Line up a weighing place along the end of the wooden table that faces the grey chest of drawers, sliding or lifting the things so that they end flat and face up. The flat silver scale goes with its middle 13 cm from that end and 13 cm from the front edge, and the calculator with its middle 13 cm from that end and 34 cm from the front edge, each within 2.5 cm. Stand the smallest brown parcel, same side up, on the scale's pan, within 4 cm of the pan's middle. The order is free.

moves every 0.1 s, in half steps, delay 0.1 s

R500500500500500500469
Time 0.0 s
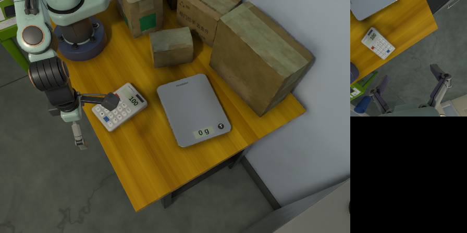C564 R452648312500600500521500402092e437572373

R503504510501498502500
R509510525499492504460
R516520543498484509460
R523532562495476514460
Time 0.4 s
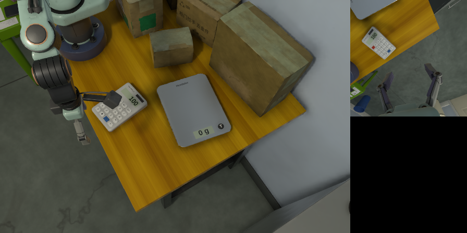C564 R453649314498600500523500403065e438572374

R527546571494470516460
R528556575492464519463
R526560574491460521500
R523562571489458521500
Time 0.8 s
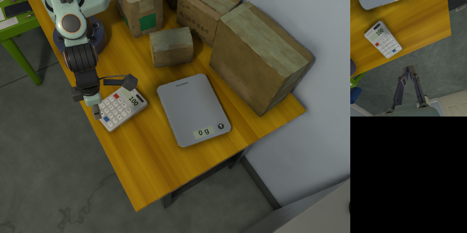C564 R457656325490599495539499408000e443569381

R524560566489458521500
R523560564487458520500
R523560564487458520500
R523560564484458519500
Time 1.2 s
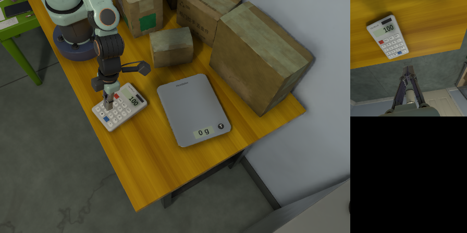C564 R461666336481597485560500420000e449569385

R523560562484458517500
R523560562484458517500
R523560562481458515500
R523560562481460515500
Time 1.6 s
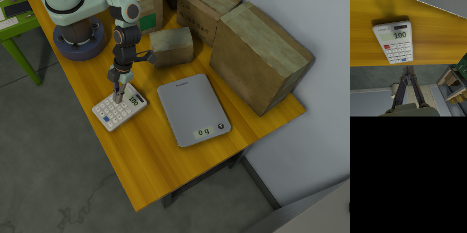C564 R465676346476593472577500436000e456571389

R521560557480462511500
R519558549484464510500
R513550536487470507500
R508542523491478504500
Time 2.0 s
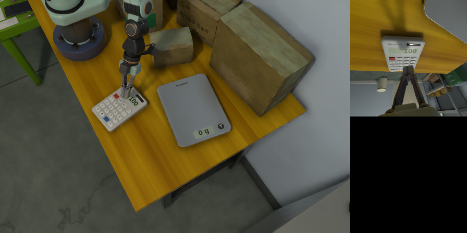C564 R468685355477588457589500454000e467576392

R503528512493486504500
R502516506496494501500
hold
hold
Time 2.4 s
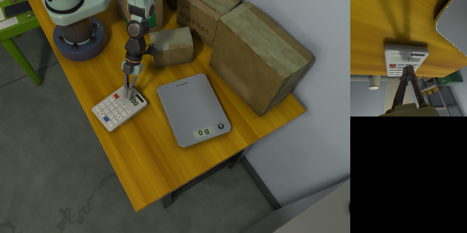C564 R469690357479585452592500461000e473582393

hold
R500504500
R500518500
R501530502
R502530501
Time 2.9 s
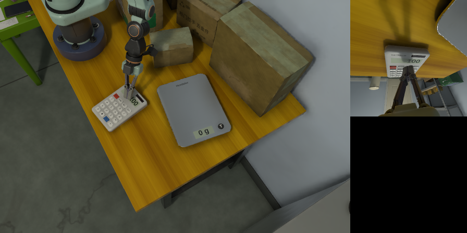C564 R469691357479586452592500460000e474582393

R499522502
R492512508500498500500
R484512517500494500500
R472508528502490501500
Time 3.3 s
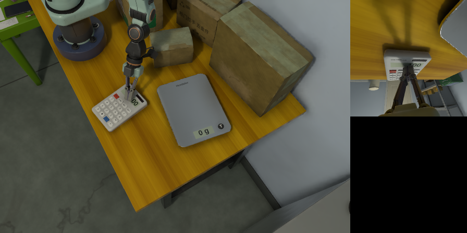C564 R468693358480585451592499461000e476585393

R467506533502488501500
R467506531502490501500
R472506528502492501500
R480506520
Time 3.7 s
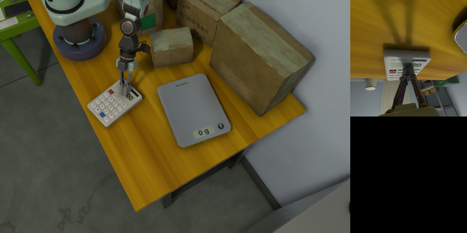C564 R464693362483585450594499466000e477585394

hold
hold
hold
R500498500500500500500
R501490502502500499500
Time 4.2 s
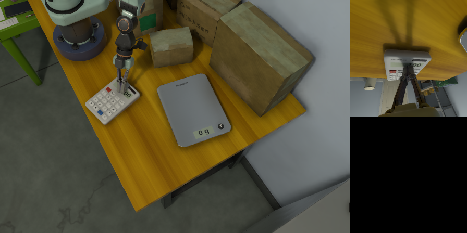C564 R463693364483585450595500468000e477585395

R504480501506502498500
R524472504514508496500
R550472508521514492531
R584478511528518489500
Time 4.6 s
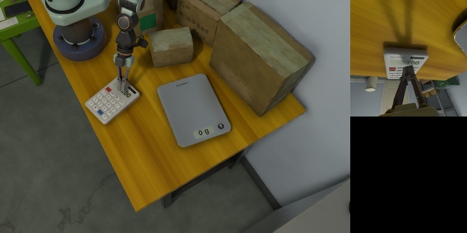C564 R466690365483588456593500464000e472580395

R609484515532520488540
R627492518533520485540
R633496519533520485540
R634500521531520484540
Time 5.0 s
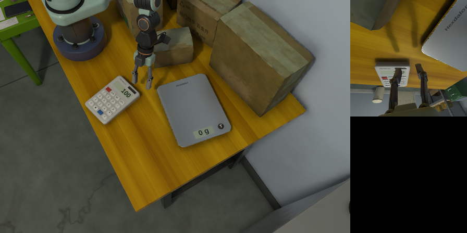C564 R484688367486596474589500454054e469578393

R634504521528520482538
R634506523528520482500
R632510523528520480500
R632514523528522480500
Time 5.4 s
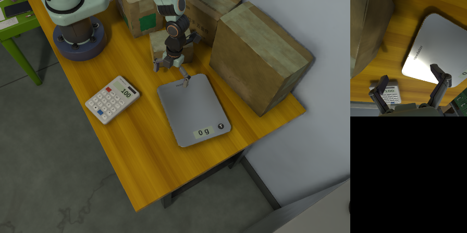C564 R503689370492599489584500445092e472582391

R628518522527522478500
R615522522525520479500
R596526518524518479500
R566528514519514485500
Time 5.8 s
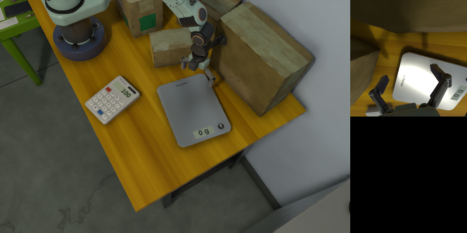C564 R523692374503600504577500436092e477590386

R541526508513510488500
R519518503
hold
hold
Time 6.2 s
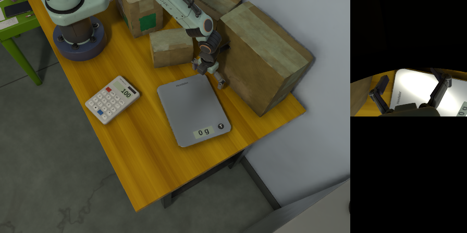C564 R530696375510599511573500432092e479597382

hold
R500516500
R499528496
R496534491
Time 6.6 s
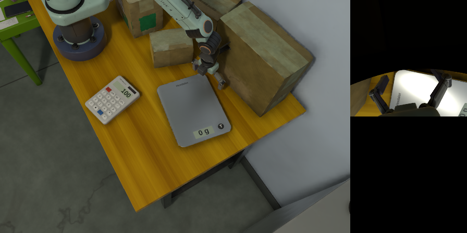C564 R530697375510599511573500432092e479598381

R492530486
R491518482498500501500
R489510482497500503500
R490504484493500506500
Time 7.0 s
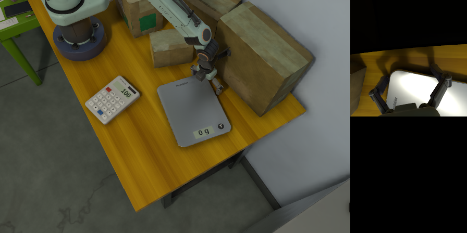C564 R529701373510599510573500432092e480601380

R488502485490500509500
R487500483488498509500
R485500481487498512500
R480500478485498514500
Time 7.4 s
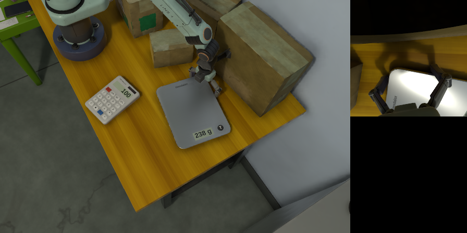C564 R527702370505600505574500432092e481601382

R477500477483498515500
R473500474480498518500
R470498471476498521500
R467498467475496521500
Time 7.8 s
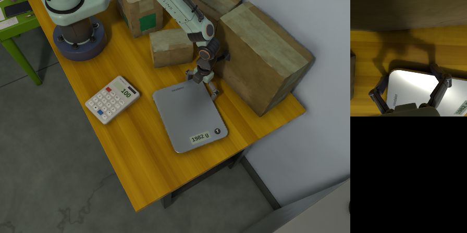C564 R523702367496600495575500434092e483601386

R461496463473496524500
R458496459473496524500
R456496458473494524500
R449496454473494522500
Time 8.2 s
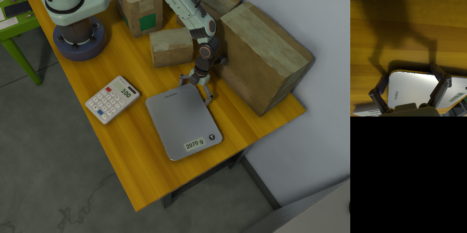C564 R518701362485597482576500435092e486602390

R443496449473492522500
R433498443474490519500
R430498438476488519500
R427498436483488513500
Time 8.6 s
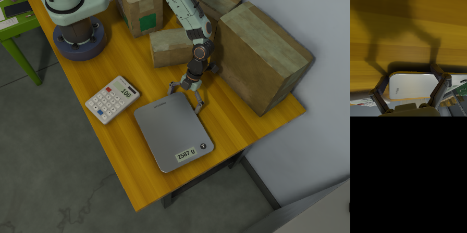C564 R509701354475591467579500439092e487602394

R432498439489488507500
R441498449495490503500
R454498460498492501500e484488471
R473498476e488490478
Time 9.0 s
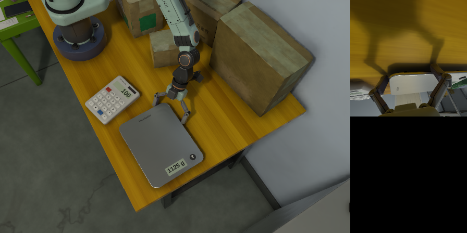C564 R497701344474587459584500445092e486601392

hold
R497500495502500499500
hold
R500500500
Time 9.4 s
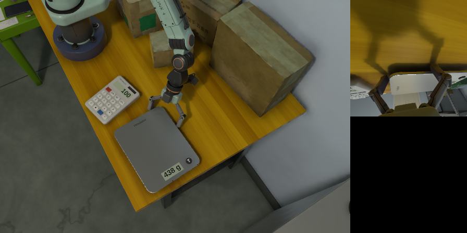C564 R496701342474588459584500446092e485600390

hold
R502492506
R504478514502502499500
R508456529505506497500
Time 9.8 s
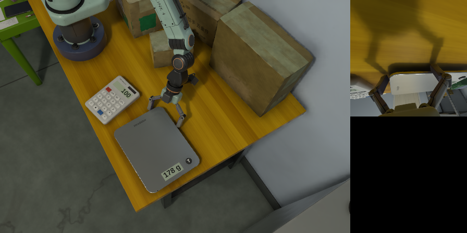C564 R496700343474588460584500446092e484599390

R510432545512514491500
R512416561517520487500
R511408572522526482500
R511412580525530479500
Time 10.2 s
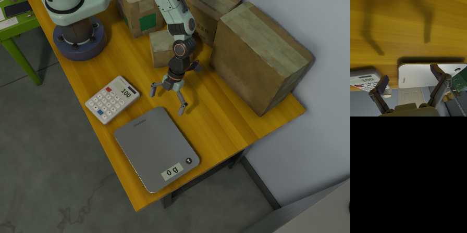C564 R497688351477592469579499438092e478588393

R509422582527532476500
R507436583527534476500
R507448583524534475500
R505458583524534475500
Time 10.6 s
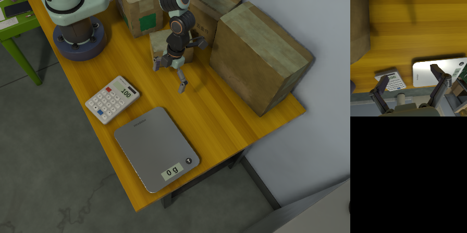C564 R499677363484597484568499426092e470578393

R505466583524532473500
R503474584522532472500
R503482584521532470500
R504490586519534468500
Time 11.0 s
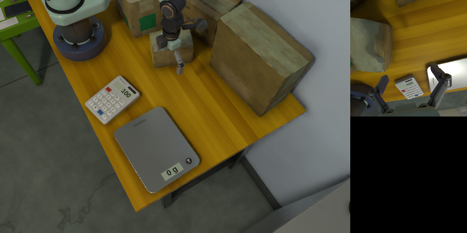C564 R500672376498600498553499415092e461571394

R504496586519534468500
R504504586516532467500
R503510584514532467500
R504518578512530468500
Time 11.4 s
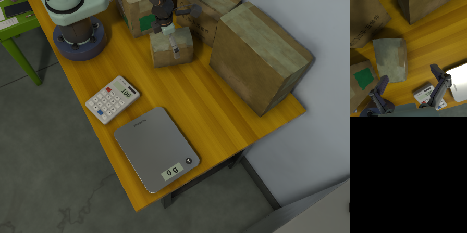C564 R500671390516598506537500407092e455567396

R505522567511528470500
R505522550508524475500
R502520532506518482500
R501514518503512489500
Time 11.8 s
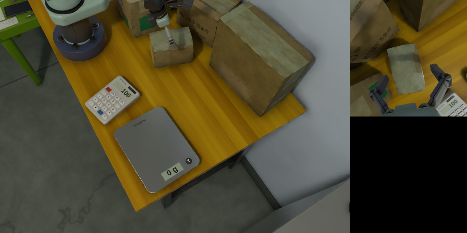C564 R501675400533594507522500402092e455566398

hold
R501504502
hold
hold
